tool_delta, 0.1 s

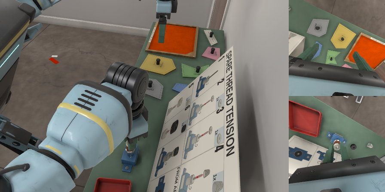R -25 518 365, 1 100 1, -45 0 89, 21. L 74 422 786, 0 100 0, 6 0 100, 110. Camera 602, 2 69 72, 100 -3 0

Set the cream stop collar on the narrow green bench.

R500500498500500500492 L500500500
